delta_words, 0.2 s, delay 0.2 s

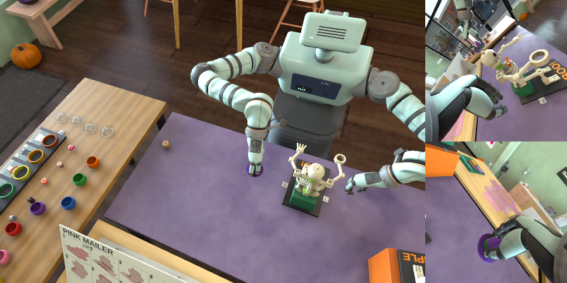R 85 842 471, 1 100 0, -23 0 -97, 23, tips 13 22 106, 19 57 107, 2 59 107. L 391 876 395, -1 100 0, 100 1 -6, 12, tips 13 -27 104, 18 -51 105, 3 -52 106. Base. Camera 1098, -6 82 56, 100 7 0

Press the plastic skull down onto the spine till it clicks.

R right 89 up 42 near 12 ccw 6 close 15t499513497i499494499m501493498 L right 0 open 1t500500500i500500500m500500499 B500500500
